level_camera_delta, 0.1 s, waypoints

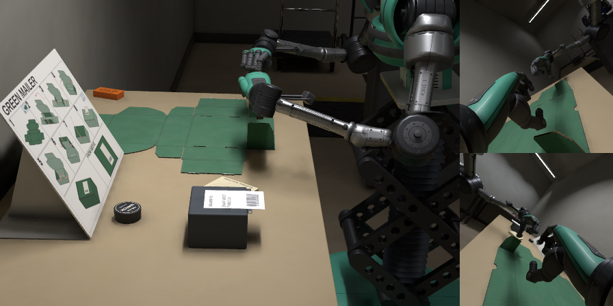R 88 547 1791, -15 70 -70, -14 -71 -69, 27, tips 17 18 106, 16 76 108, 6 43 75, -10 40 66, -21 39 59. L 80 555 1664, -9 74 67, 9 68 -73, 28, tips 16 -17 107, 16 -77 108, 6 -44 74, -10 -40 66, -21 -39 60. Base. Camera 1446, 1 39 92, 100 -2 0

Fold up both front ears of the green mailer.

R499500500501501500499t500501500i500500500m500499500r500499500l500500500 L488512512472502498505t499504503i499497503m500500501r500501500l500501500 B500500500
